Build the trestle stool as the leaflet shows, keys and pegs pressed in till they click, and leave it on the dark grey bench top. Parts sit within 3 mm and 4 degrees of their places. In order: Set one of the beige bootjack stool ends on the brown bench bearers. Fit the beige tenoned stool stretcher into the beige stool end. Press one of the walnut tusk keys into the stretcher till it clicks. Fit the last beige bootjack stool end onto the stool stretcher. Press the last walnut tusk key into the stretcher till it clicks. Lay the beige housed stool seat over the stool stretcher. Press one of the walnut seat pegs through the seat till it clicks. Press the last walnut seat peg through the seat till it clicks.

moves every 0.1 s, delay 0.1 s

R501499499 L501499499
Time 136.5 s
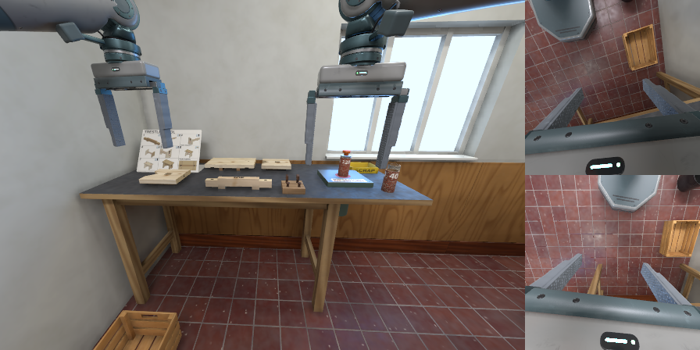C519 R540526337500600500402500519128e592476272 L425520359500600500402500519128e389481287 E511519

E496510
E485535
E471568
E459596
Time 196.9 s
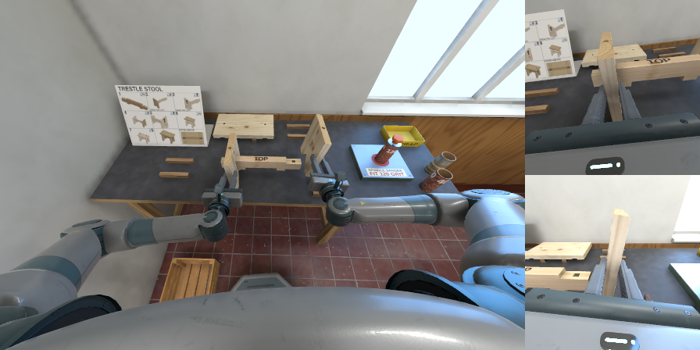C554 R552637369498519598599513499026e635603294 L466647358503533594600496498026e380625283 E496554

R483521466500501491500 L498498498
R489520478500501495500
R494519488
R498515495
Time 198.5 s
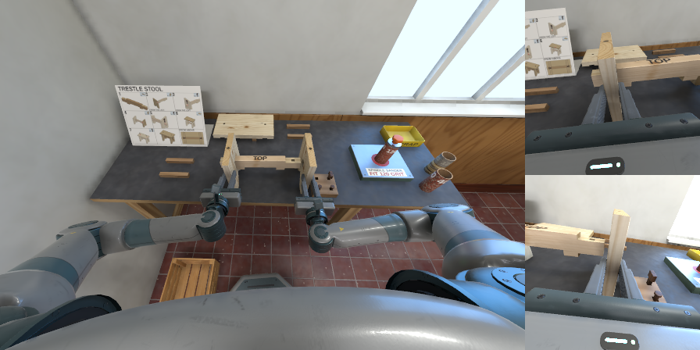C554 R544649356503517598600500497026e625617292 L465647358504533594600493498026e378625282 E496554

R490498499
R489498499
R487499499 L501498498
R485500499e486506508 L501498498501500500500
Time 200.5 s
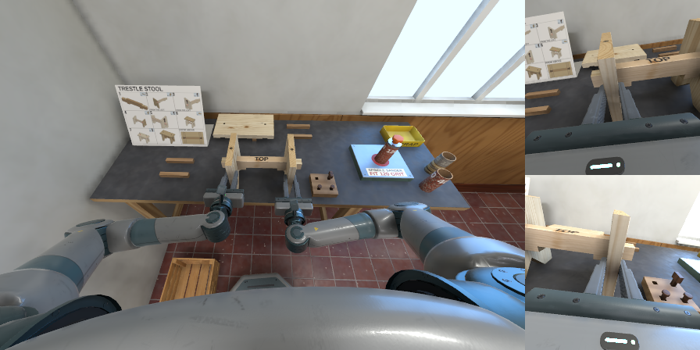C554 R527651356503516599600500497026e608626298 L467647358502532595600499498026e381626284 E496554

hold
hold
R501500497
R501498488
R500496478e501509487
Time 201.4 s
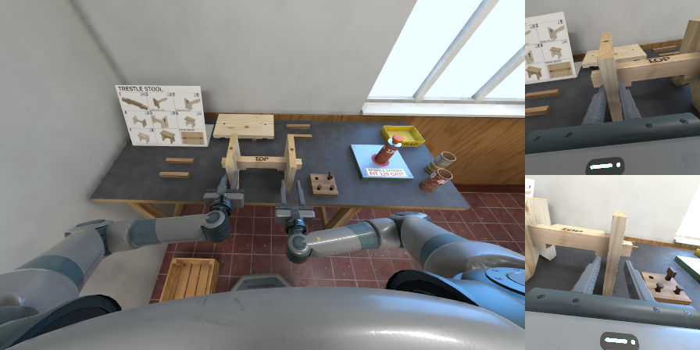C554 R527650348503517599600500497050e608630293 L467647358503532595600499498026e381626284 E496554

R526497487504496516500e540488472
R541499495503496520500e554472476
R557501505499496523500e566454479
R566503512494498525500e570442480
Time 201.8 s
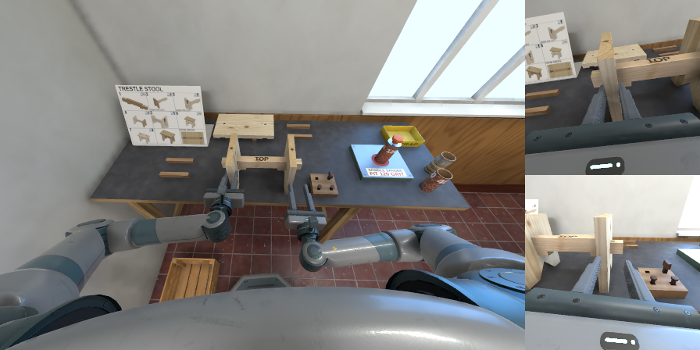C554 R535649344496513599598517501050e619629283 L467647358502532595600499498026e382626284 E496554

R572503519488501525500e568433483
R573503523483503524500e562427485
R568502526478506522500
R562502527475509521500
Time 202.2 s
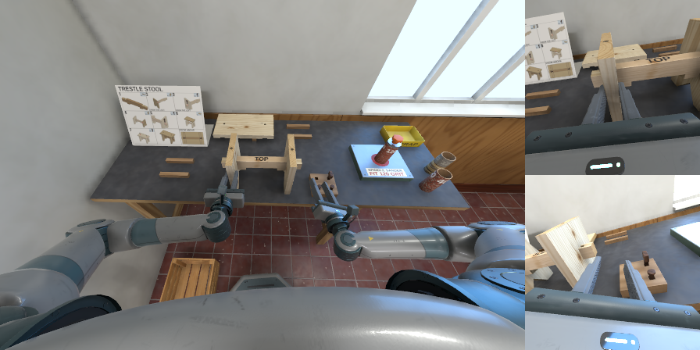C554 R557651350492524597590543497050e640609277 L467647358502532595600500498026e382626284 E496554

R552500525473512519500
R544499523473513518500
R534497520473514516500
R527496517473515514500
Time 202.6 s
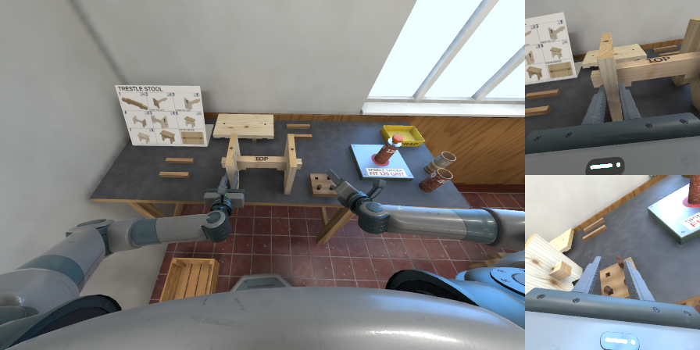C554 R575651359495550587577557472050e652589275 L467647358502532595600500498026e382626284 E496554

R520495514472516513500
R515495512472517513500
R510495510472518513500
R505494508473519512500
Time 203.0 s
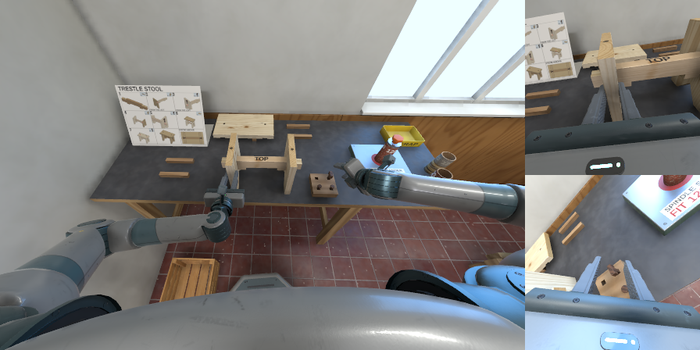C554 R582650365500573569561554443050e654579279 L467647358502532595600500498026e382626284 E496554

R501494506473520512500
R497493504473520511500
R494493502473521511500e483494535
R491493500474521511500
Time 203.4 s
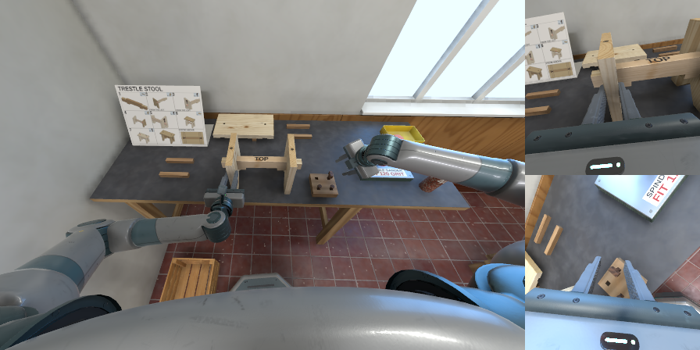C554 R583649367502590544539540417050e651576287 L467647358502532595600500498026e382626284 E496554

R490494499474522510500
R489496497475522510500
R489500496476522509500
R491504495478520508500
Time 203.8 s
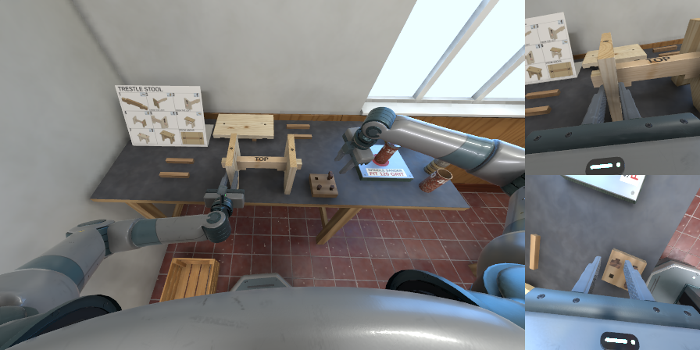C554 R580648367498599517514517402050e645576298 L467647358502532595600500498026e382626283 E496554

R494512496485514506500
R497518497492508503500
R498518497
R499513498
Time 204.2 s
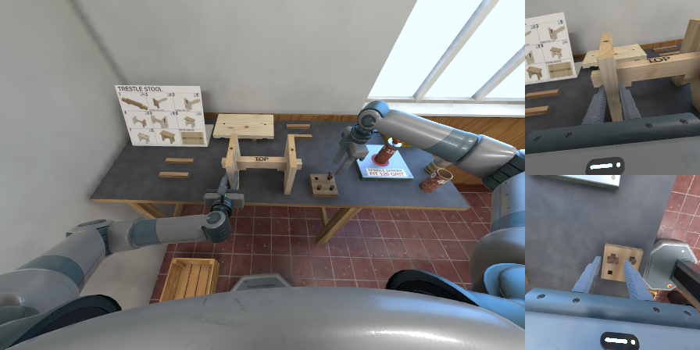C554 R578652366493600501498501400050e640578303 L467647358502532595600500498026e382626283 E496554

R499507499
hold
R499500499500500500500
hold
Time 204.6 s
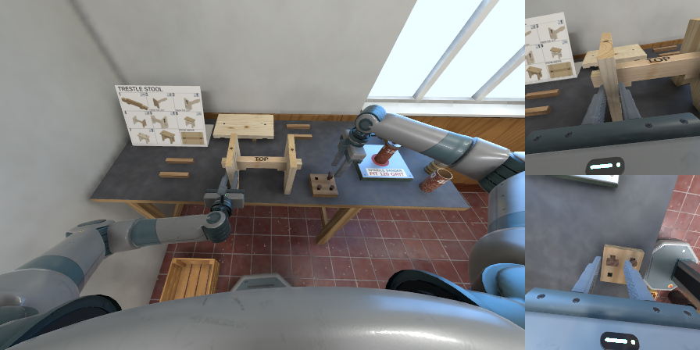C554 R578654366493600501497501400050e640580303 L467647358502532595600500498026e382626283 E496554

R500499499
R500499499
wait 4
R498506498500501500500
R496513498
R496520498
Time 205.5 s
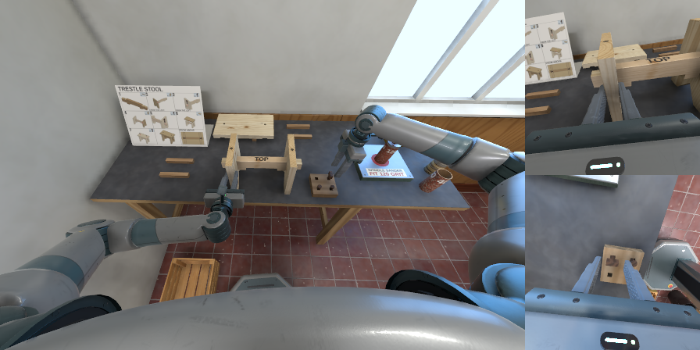C554 R578655366493600501497501400050e640580303 L467647358502532595600500498026e382626283 E496554

R497522498
R499518498
R500512499
R500506499
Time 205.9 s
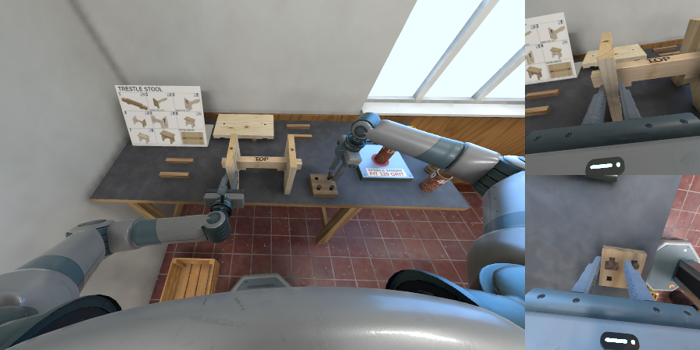C554 R577662366493600500497500400050e639583303 L467647358502532595600500498026e382626283 E496554

hold
hold
hold
R499499499500500500460
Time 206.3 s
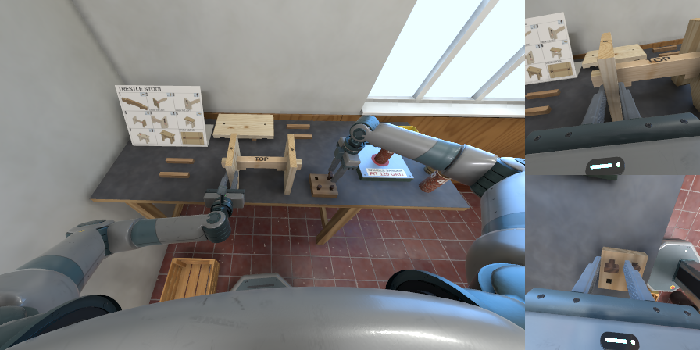C554 R577663366493600501497500400050e639584303 L467647358502532595600500498026e382626283 E496554

R499499499500500500460
R499499499500500500460
R499499499500500500490
R500499499500500500490
R500499499500500500490
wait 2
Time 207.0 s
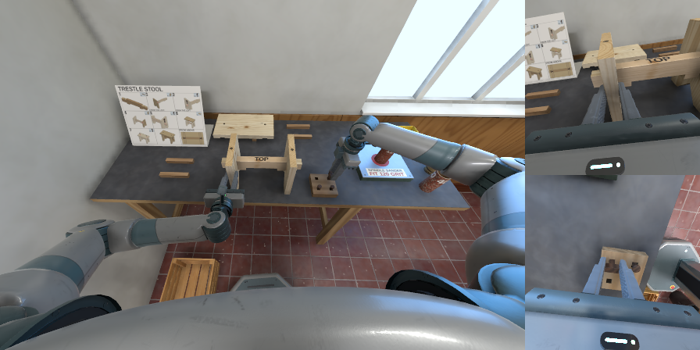C554 R577663366493600500497500400029e638584303 L467647358502532595600500498026e382626283 E496554

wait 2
R499489499
R499478499
R499469499
R498466500
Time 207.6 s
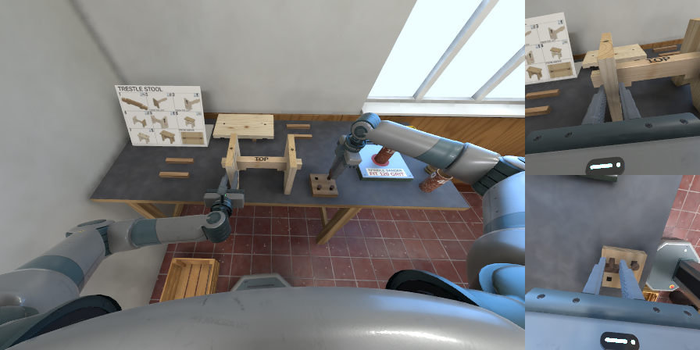C554 R577660366493600501497500400029e639583303 L467647358502532595600500498026e382626283 E496554

R492462501
R483458505e493486515
R469455507e484486525
R456454509
